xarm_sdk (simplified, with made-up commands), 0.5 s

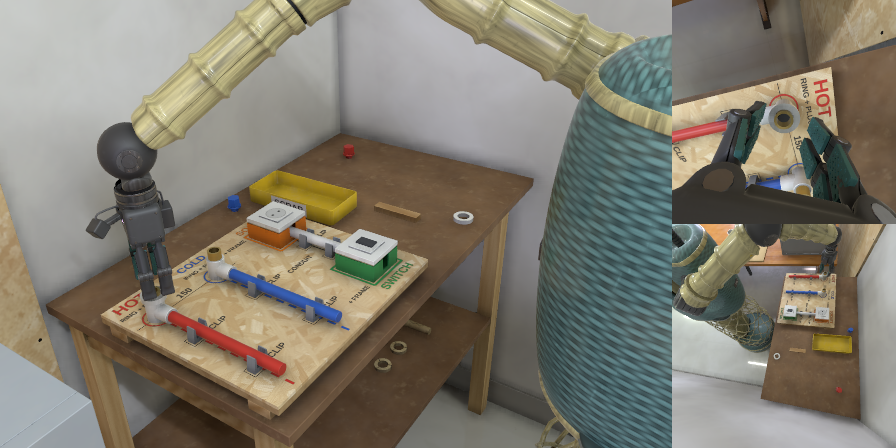R 780 223 118, 0 0 -100, 85 -53 0, 57. Base. Camera 10 809 739, 48 -72 -50, -84 -54 -3
arm.set_servo_cartesian([779.7, 222.6, 117.9, 179.9, 0.0, 58.1])
arm.set_gripper_position(432)
base.move(0.0, 0.0, 0.0)

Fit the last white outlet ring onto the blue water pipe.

arm.set_servo_cartesian([734.0, 121.5, 142.9, 180.0, 0.1, 58.1])
arm.set_gripper_position(469)
